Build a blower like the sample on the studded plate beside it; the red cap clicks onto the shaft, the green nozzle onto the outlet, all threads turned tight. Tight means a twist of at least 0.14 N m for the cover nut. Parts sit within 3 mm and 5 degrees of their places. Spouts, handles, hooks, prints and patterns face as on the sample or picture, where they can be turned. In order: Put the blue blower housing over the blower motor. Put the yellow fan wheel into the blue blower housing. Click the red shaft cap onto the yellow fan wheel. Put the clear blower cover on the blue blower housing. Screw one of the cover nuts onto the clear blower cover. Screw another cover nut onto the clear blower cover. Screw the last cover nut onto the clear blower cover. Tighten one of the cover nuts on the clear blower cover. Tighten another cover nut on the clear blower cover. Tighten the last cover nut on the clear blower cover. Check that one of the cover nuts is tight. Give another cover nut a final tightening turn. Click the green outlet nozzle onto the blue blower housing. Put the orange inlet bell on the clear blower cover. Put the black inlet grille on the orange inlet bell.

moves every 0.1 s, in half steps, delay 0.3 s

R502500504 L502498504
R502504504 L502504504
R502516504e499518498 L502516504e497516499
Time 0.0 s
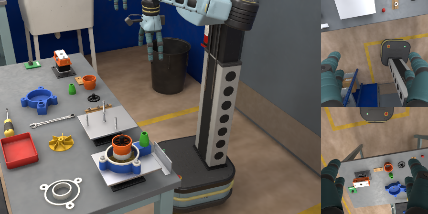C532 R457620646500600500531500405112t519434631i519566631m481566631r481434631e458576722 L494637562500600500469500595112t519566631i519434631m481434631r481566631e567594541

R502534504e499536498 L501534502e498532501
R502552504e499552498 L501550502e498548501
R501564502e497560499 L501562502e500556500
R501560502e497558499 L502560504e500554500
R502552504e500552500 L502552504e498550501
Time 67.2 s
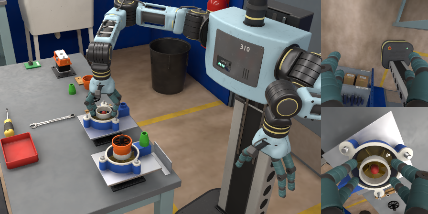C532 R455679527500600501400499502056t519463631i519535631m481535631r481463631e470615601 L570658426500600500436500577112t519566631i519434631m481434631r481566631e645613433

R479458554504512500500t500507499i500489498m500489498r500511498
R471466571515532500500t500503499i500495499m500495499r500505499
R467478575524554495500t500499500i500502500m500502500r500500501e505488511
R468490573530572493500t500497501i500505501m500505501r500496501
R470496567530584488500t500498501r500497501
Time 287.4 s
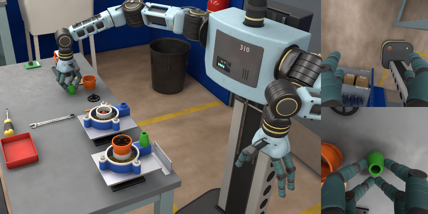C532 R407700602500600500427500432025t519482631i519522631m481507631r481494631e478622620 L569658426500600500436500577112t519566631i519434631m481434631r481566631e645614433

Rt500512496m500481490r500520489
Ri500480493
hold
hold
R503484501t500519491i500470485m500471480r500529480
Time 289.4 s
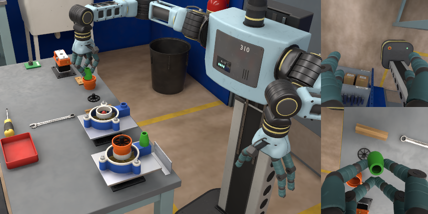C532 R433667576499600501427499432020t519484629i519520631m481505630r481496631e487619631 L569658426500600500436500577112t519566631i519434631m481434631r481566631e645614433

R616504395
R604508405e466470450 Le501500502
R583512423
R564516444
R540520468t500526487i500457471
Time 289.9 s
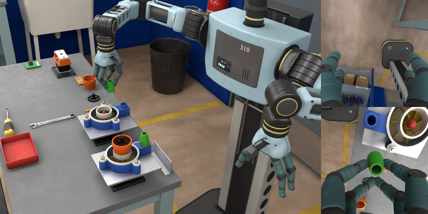C532 R457668553499600501427499432020t519484629i519520631m481505630r481496631e483618626 L569658426500600500436500577112t519566631i519434631m481434631r481566631e645614433

R522518485
hold
hold
hold
hold
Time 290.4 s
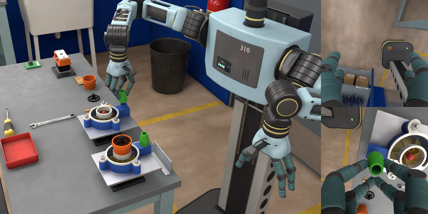C532 R468671543500600500427500432020t519484630i519520631m481505630r481496631e478614619 L570658426500600500436500577112t519566631i519434631m481434631r481566631e645614433

hold
hold
R501500502
R499502503
hold
R501500502
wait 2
R504500503498500501500
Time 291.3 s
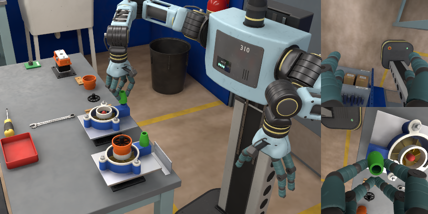C532 R467672543500600500427500432020t519484630i519520631m481505630r481496631e478614619 L570658426500600500436500577112t519566631i519434631m481434631r481566631e645614433

R506502504495500504500
R509504505494500505500
R506506504
R504508503
R501510502
R501512502i500457469
R503512501
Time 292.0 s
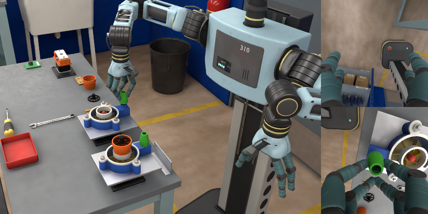C532 R468672543498600497427496432020t519484630i519520631m481505630r481496631e479615621 L570658426500600500436500577112t519566631i519434631m481434631r481566631e645614433

R503510501
R503510501
R501510502
R501512502
R501512502
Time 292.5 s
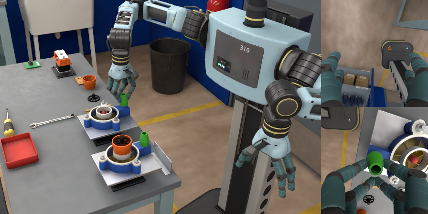C532 R468675543498600497427496432020t518483630i519520630m481505630r481496631e479616621 L569658426500600500436500577112t519566631i519434631m481434631r481566631e645614433

hold
Ri500458471
R502506504
hold
hold
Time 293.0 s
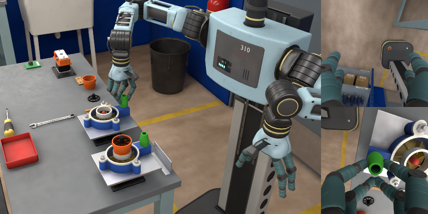C532 R468676543498600496427496432020t518483630i519520630m481505630r481496631e479616621 L570658426500600500436500577112t519566631i519434631m481434631r481566631e645614433

R502512504
R502516504
R502520504
R500524504
R500528504t500528485i500458474
R500530504
hold
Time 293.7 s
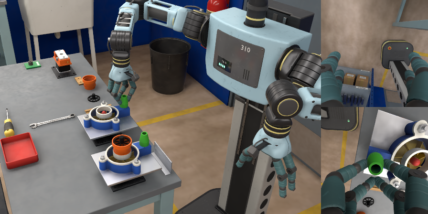C532 R469677543497600496427495432021t518483630i519520630m481505630r481496631e479616621 L570658426500600500436500577112t519566631i519434631m481434631r481566631e645614433

R501522502
hold
hold
R501512502
R501504502
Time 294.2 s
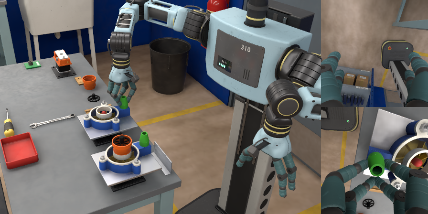C532 R469678543498600495427495432021t518485629i519521630m481505630r481496631e479616621 L570658426500600500436500577112t519566631i519434631m481434631r481566631e645614433

R501498502
R501494502
R501494502
hold
hold
Rt500521490i500466482m500468477r500532476
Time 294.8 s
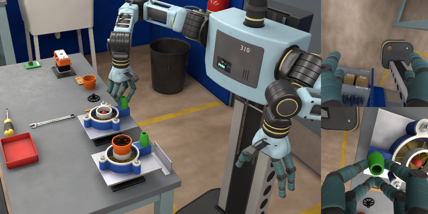C532 R468678543498600497427496432020t518484629i519521630m481505630r481496631e479616621 L569658426500600500436500577112t519566631i519434631m481434631r481566631e645614433

Rt500507497i500487496m500488494r500512494
Rt500499500i500501500m500501500r500499500
Rt500497500i500503500m500503500r500497500
Rt500496500i500505500m500505500r500495500
Rt500488501i500511500m500518500r500480500
Rt500490501i500509500m500518500
Rt500496501i500503500
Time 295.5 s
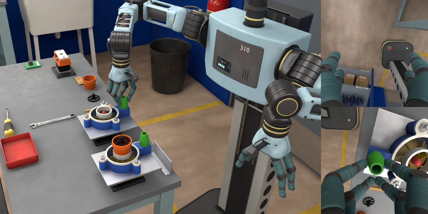C532 R468677543498600497427496432026t518481629i519524631m481508631r481493631e479616621 L570658426500600500436500577112t519566631i519434631m481434631r481566631e645614433

Ri500496501
Rr500497500
Ri500497500
hold
hold
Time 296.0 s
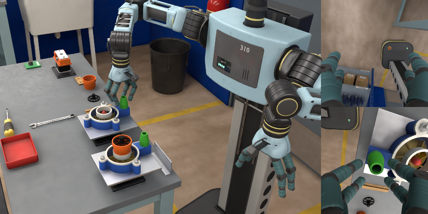C532 R468677544498600497427496432040t518473631i519529631m481526631r481474631e479616621 L569658426500600500436500577112t519566631i519434631m481434631r481566631e645614433

R501486502t500488500i500511500m500512500r500488500
R501470502t500487500i500512500m500513500r500487500
R500448504
R495434513
R475438547502500499500
R454454581
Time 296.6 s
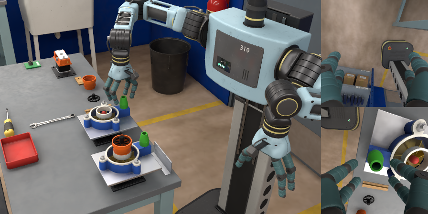C532 R468674544498600497427496432057t518463631i519536631m481536631r481464632e479616621 L569658426500600500436500577112t519566631i519434631m481434631r481566631e645614433

R435474612i500501500
R428488629502500499500e559540565
R424496635504500498500e559542554
R423500638e554542545
R423500638e545536534
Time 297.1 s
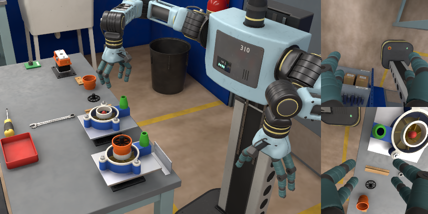C532 R460664557498600497427496432062t518461631i519539631m481539631r481461631e485618629 L570658426500600500436500577112t519566631i519434631m481434631r481566631e645614433

R425502637504500498500e537526527
R425502637e526518517
R425506637506500499500e516512510
R425522632
R431544623
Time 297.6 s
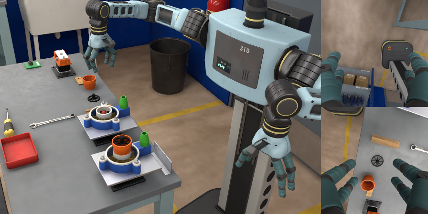C532 R444664585500600498427498431063t518461631i519539631m481539631r481461631e496626639 L569658426500600500436500577112t519566631i519434631m481434631r481566631e645614433

R447568595
R466586564
R484584536
R495572518
R499550507
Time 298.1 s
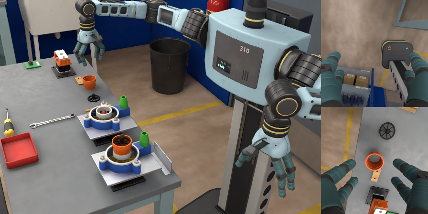C532 R430672610501600499427500431063t518461631i519539631m481539631r481461631e499628641 L569658426500600500436500577112t519566631i519434631m481434631r481566631e645615433

R501530502
hold
hold
hold
hold
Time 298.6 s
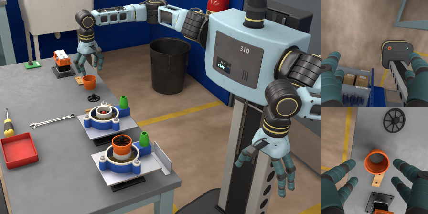C532 R428684613500600500427500432063t518461631i519539631m481539631r481461631e499628641 L569658426500600500436500577112t519566631i519434631m481434631r481566631e645615433

hold
hold
R504498498
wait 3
R497506499
R493516499
R492530497
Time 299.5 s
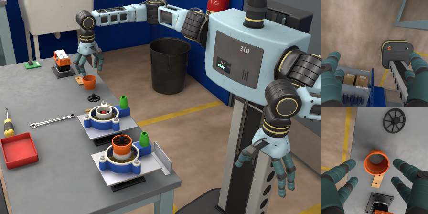C532 R428684613500600500427500432063t518461631i519539631m481539631r481461631e499628641 L569658426500600500436500577112t519566631i519434631m481434631r481566631e645614433

R495542498
R500544500e496506495
R503540501
R503528501
R503516501
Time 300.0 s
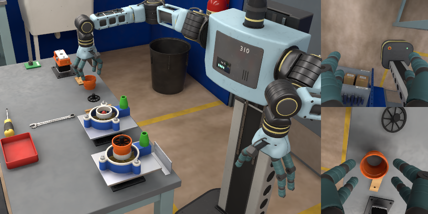C532 R427690612500600500427500431063t518461631i519539631m481539631r481461631e498627640 L569658426500600500436500577112t519566631i519434631m481434631r481566631e645615433

hold
R503502501
hold
hold
hold
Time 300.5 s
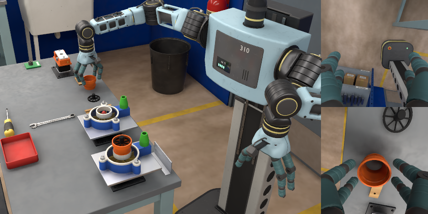C532 R427695612500600500427500431063t518461631i519539631m481539631r481461631e497628640 L569658426500600500436500577112t519566631i519434631m481434631r481566631e645614433

Rt500505500i500495500m500495500r500505500
hold
Rt500505500i500495500m500495500
Rt500505500i500495500m500495500r500505500
Rt500505500i500495500m500495500r500505500
Rt500505500i500495500m500495500r500505500
Rt500502500i500495500m500499500r500505500
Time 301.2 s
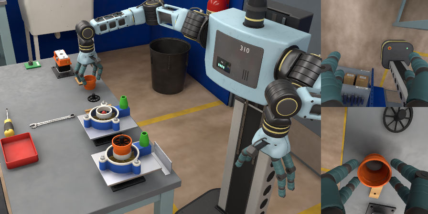C532 R427695612500600500427500432053t518466631i519535631m481535631r481465631e497628640 L569658426500600500436500577112t519566631i519434631m481434631r481566631e645614433

Rt501500500i500499500r500501499
Rt500504500i500493499m500492499r500507499
Rt500509498i500487497m500485497r500513497
Rt500512498i500482496m500482496r500518496
hold
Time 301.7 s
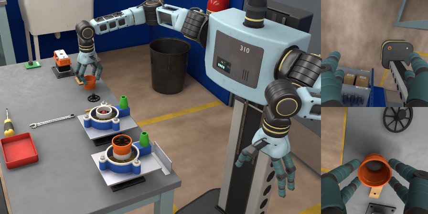C532 R427695612500600500427500432047t519469631i519531631m481533631r481469631e497628640 L569658426500600500436500577112t519566631i519434631m481434631r481566631e645614433

hold
Rm500483496
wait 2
R502484499
R502466499
R502440499
R503414501
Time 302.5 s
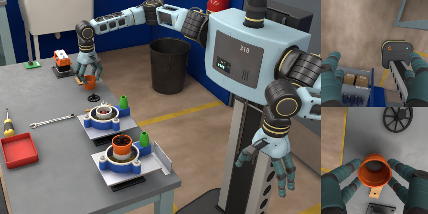C532 R427695612500600500427500431043t519471631i519530631m481530631r481471631e497628640 L569658426500600500436500577112t519566631i519434631m481434631r481566631e645614433

R502386499
R504366494
R512358470
R522366439
R534398402
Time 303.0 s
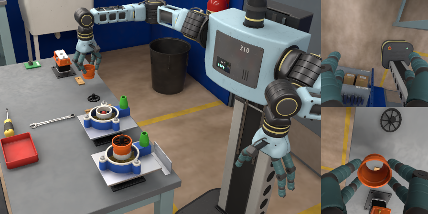C532 R427679612500600500427500432043t519471631i519530631m481530631r481471631e498627640 L569658426500600500436500577112t519566631i519434631m481434631r481566631e645614433

R545434373
R551468355
R554486347
R555496344
R556500341
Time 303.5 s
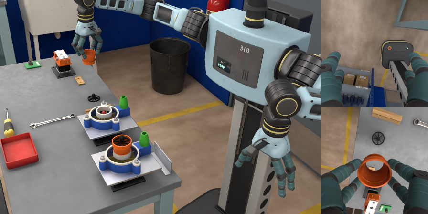C532 R432657595499600501427500432043t519471631i519530631m481530631r481471631e494623637 L569658426500600500436500577112t519566631i519434631m481434631r481566631e645614433

R556500341e446458432
R556500341e446448422
R557500343e447448410
R556504346e450450398
R552514356
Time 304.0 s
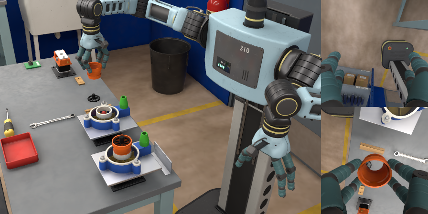C532 R443656562500600501427500431043t519471631i519530631m481530631r481471631e483617627 L569658426500600500436500577112t519566631i519434631m481434631r481566631e645614433

R546524372
R534538407
R522546443
R511542473
R507530490
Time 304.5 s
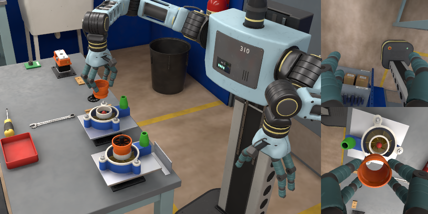C532 R453658532500600501427501432043t519471631i519530631m481530631r481471631e473607607 L570658426500600500436500577112t519566631i519434631m481434631r481566631e645614433

R504516498
hold
Rt499510498i501484496m501483496r501516496
Ri501484496m501483496r501516496
Ri501484496m501483496r501516496
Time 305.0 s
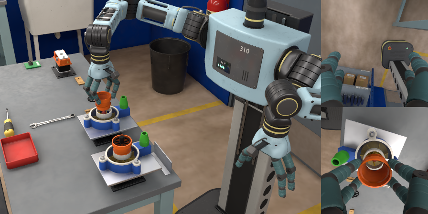C532 R455665527500600500427500432043t519471631i519530631m481530631r481471631e471608601 L570658426500600500436500577112t519566631i519434631m481434631r481566631e645615433

Ri501484496m501483496r501516496
Ri501484496m501483496r501516496
Ri501484496m501483496r501516496
R502500504i501484496m501483496r501516496
Ri501484496m501483496r501516496
Ri501484496m501483496r501516496
Ri501484496m501483496r501516496
Ri502484496m502483496r502516496
Ri502484496m502483496r502516496
Ri502484496m502483496r502516496
Ri502484496m502483496r502516496
R501502502499500498500i502484496m502483496r502516496
R503504501i502484496m502483496r502516496
R503508501i502484496m502483496r502516496
R501510502i502484496m502483496r502516496
R502512504i502484496m502483496r502516496
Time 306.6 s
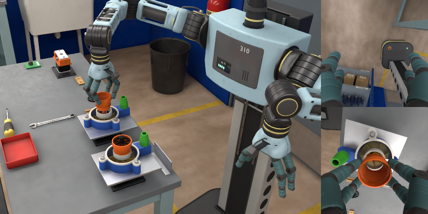C532 R455665527500600500427500431043t519471631i519530631m481530631r481471631e471608602 L570658426500600500436500577112t519566631i519434631m481434631r481566631e645615433

R502512504i502484496m502483496r502516496
R501512502i502484496m502483496r502516496
R501512502i502484496m502483496r502516496
R501512502i502484496m502483496r502516496
R501512502i502484496m502483496r502516496
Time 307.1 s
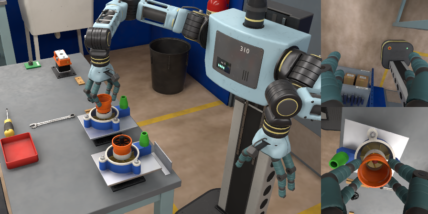C532 R455668527501600500427501432043t519471631i519530631m481530631r481471631e471609602 L570658426500600500436500577112t519566631i519434631m481434631r481566631e645615433

R501514502i502484496m502483496r502516496
R501516502i502484496m502483496r502516496
R501516502i502484496m502483496r502516496
R501516502i502484496m502483496r502516496
Ri502484496m502483496r502516496
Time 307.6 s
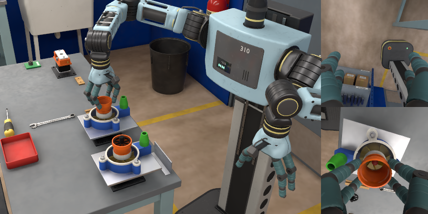C532 R455670527501600500427500432043t519471631i519530631m481530631r481471631e471610602 L570658426500600500436500577112t519566631i519434631m481434631r481566631e645615433

Ri502484496m502483496r502516496
Ri502484496m502483496r502516496
Ri502484496m502483496r502516496
Ri502484496m502483496r502516496
R501506502t500508498i501488497m501487497r501512497
R501502502t500503499i500496499m500496499r500504499
R501498502t500499500i500501500m500501500r500499500
Rt500497500i500503500m500503500r500497500
Rt500495500i500505500m500505500r500495500
Rt500493500i500507500m500506500r500493500
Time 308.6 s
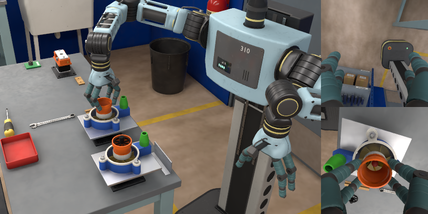C532 R455671527501600500427500432043t519471631i519530631m481531631r481470631e471610601 L570658426500600500436500577112t519566631i519434631m481434631r481566631e645614433

Ri500505500m500504500
Rt500498500r500497500
hold
hold
R501484502
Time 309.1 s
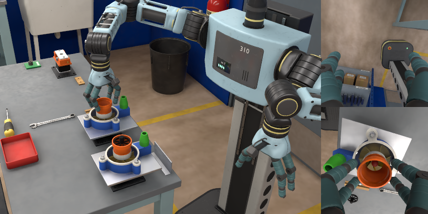C532 R455671527501600500427501432057t519463631i519537631m481537631r481463631e471610601 L569658426500600500436500577112t519566631i519434631m481434631r481566631e645615433

R500470504e503486501
R497452517501500502500e506480508
R490446536504500503500
R477454573505500506500
R463472610508500507500
R453488637509500509500
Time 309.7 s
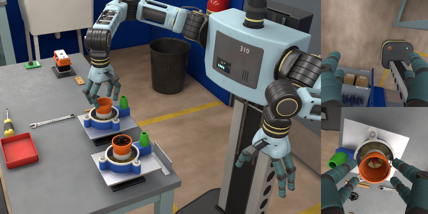C532 R454667527501600500427500431058t519463631i519537631m481537631r481463631e472609602 L569658426500600500436500577112t519566631i519434631m481434631r481566631e645615433

R450496649511500508500
R448500654511500510500
R448500654511500510500
R448504654511500510500
R452516653513502509500
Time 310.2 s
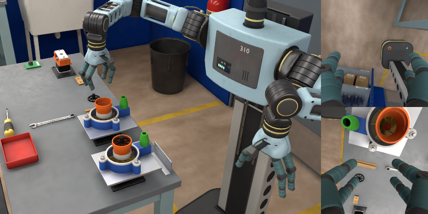C532 R447661549495600504427499431058t519463631i519537631m481537631r481463631e478612618 L570658426500600500436500577112t519566631i519434631m481434631r481566631e645615433

R455546640
R463578619
R475604583
R485614549504500503500e523520516
R495604522e510514507
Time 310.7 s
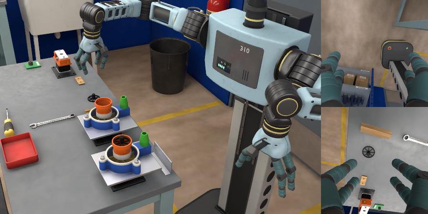C532 R436664580489599510427499432058t519463631i519537631m481537631r481463631e489621634 L570658426500600500436500577112t519566631i519434631m481434631r481566631e645614433

R500584509
R504556503
R503532501
R503516501
hold
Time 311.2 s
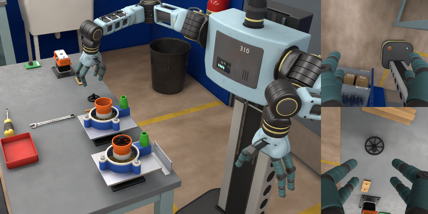C532 R432685591489599513427500432058t519463631i519537631m481537631r481463631e494625637 L569658426500600500436500577112t519566631i519434631m481434631r481566631e645615433

hold
hold
Rt500506500i500494500m500494500r500506500
Rt500512500i500488500m500488500r500512500
Rt500512500i500488500m500488500r500512500
Rt500511500i500488500m500488500r500512500
